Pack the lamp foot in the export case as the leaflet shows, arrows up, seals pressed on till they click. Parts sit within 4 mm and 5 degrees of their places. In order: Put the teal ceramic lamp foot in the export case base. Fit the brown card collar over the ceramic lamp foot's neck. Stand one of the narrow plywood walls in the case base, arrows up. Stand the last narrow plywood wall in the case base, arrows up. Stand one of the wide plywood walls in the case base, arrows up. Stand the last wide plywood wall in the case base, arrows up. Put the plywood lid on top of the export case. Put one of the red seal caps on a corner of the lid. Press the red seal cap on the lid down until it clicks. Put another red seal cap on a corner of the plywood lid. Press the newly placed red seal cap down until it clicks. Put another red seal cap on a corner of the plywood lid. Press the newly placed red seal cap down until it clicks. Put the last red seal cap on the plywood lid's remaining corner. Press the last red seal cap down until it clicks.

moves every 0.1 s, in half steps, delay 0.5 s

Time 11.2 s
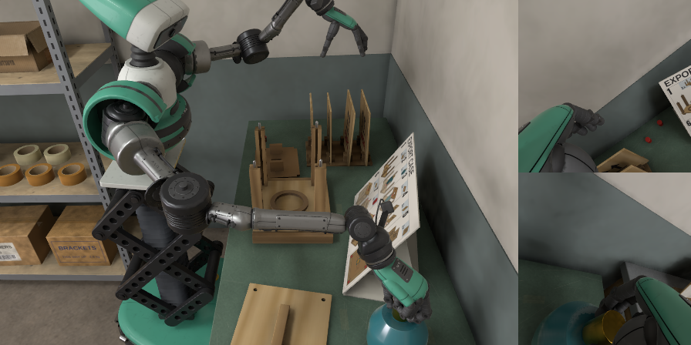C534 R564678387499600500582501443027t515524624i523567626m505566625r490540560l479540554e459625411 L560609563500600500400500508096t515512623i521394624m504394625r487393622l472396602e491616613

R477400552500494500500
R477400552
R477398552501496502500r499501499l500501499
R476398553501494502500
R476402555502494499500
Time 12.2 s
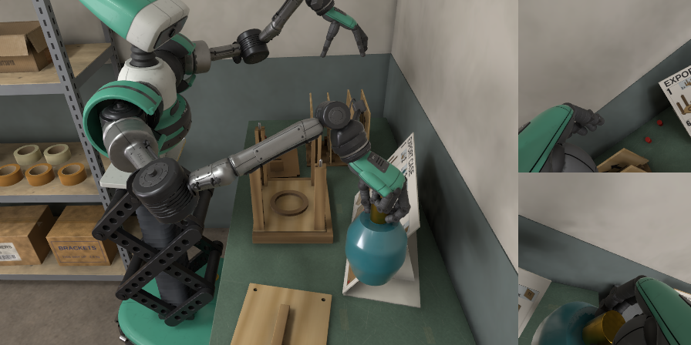C534 R553629413500600500587500451027t515524624i523567626m505566625r490543556l478542551e453611407 L560609563500600500400500508096t515512623i521394624m504394625r487393622l472396602e491616613

R468450592500490500500e524484518
R470464598501488502500e524482520
R470472600501490502500
R468480601500490500500
R469486602500490500500e526480524
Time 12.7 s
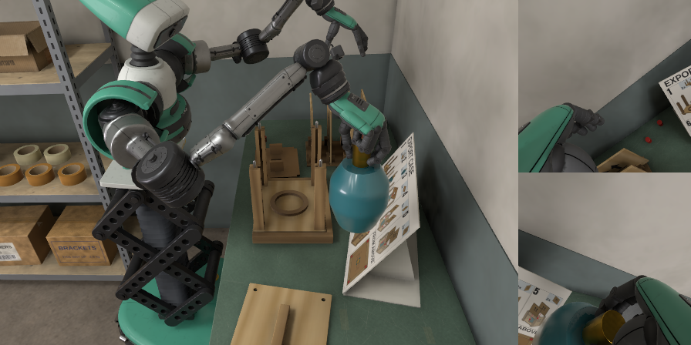C534 R545610432500600500590500457027t515524624i523567626m505566625r490543556l478542551e458604410 L560609563500600500400500508096t515512623i521394624m504394625r487393622l472396602e491616613

R469488604502490501500t502533488e517462524 Le500502500
R469490602502490501500e514452527
R468494601500490500500e515456529
R468502601500488500500e519468532
R468518599501488502500
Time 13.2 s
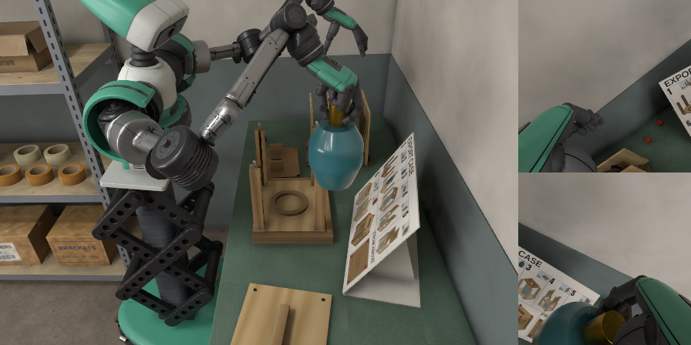C534 R537603459500600500594500466027t515524624i523567626m505566625r490543556l478542551e464599416 L560609563500600500400500508096t515512623i521394624m504394625r487393622l472396602e491616613

R468532592502488501500
R472548583502490501500
R475564572500492500500
R477576558500492500500
R478584546502492499500
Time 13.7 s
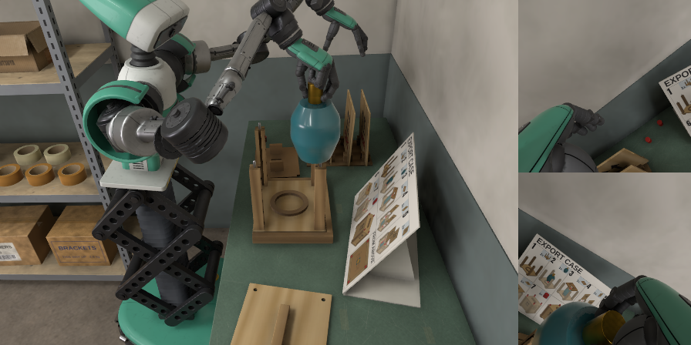C534 R529604487499600500597501476027t515524624i523567626m505566625r490543556l478542551e470590424 L560609564500600500400500508096t515512623i521394624m504394625r487393622l472396602e491616613

R481590535502494499500
R483594528500494500500
R485594527500494500500
R485594527500494500500
R484592525502494499500
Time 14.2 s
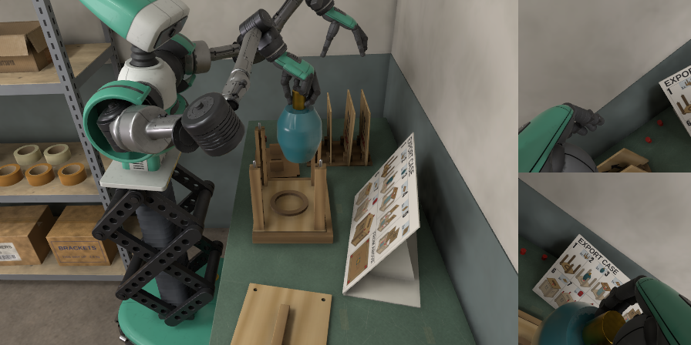C534 R522622507499600500599501484027t515524624i523567626m505566625r490543556l478542551e476596431 L560609564500600500400500508096t515512623i521394624m504394625r487393622l472396602e491616613

R484588523502496501500
R487568518
R493544510500498500500
R497518503
R498502501
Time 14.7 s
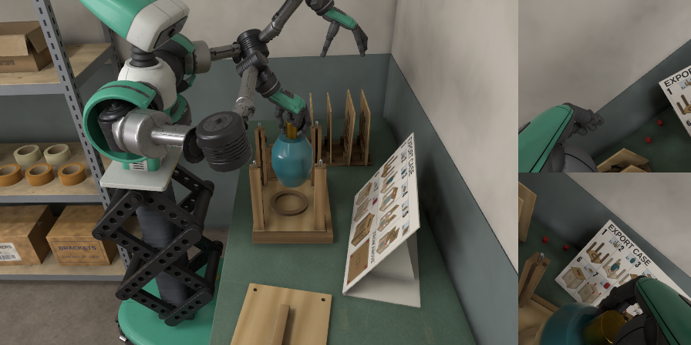C534 R518650515499600500599501490027t515524624i523567626m505566625r490543556l478542551e480607433 L560609564500600500400500508096t515512623i521394624m504394625r487393622l472396602e491616613

hold
hold
R498508499499500498500
R496522499499500496500
R496528499
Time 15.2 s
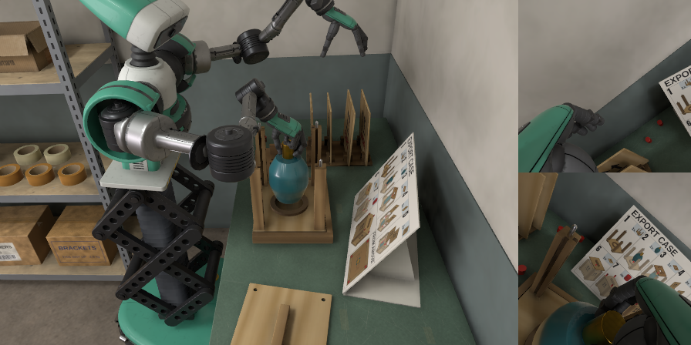C534 R516665518498600500600502492027t515524624i523567626m505566625r490543556l478542551e481612435 L560609564500600500400500508096t515512623i521394624m504394625r487393622l472396602e491616613

R498526501
R498518501
R498510501
R498504501
hold
